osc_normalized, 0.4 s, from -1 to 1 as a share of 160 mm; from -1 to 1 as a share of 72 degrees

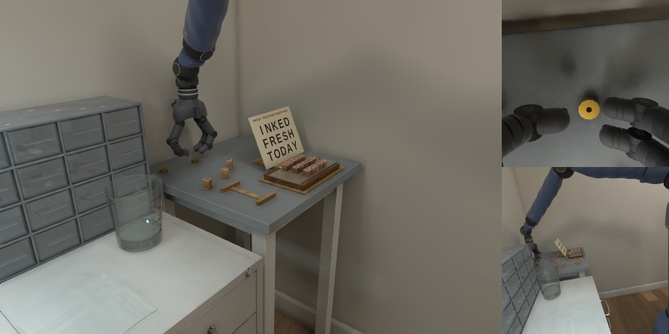R 216 -1179 32, -1 0 -100, -94 -35 1, 29, tips 0 -26 159, 15 25 160, -15 25 160. Base. Camera 445 -89 409, -34 -87 -36, -93 37 -1

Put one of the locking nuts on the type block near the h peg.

[0.003, -0.002, -0.014, 0.002, 0.002, 0.007, 0.63, 0.000, 0.000, 0.000, 0.000, 0.000, 0.000, 0.000, 0.000, 0.000, 0.000, 0.000, 0.000]
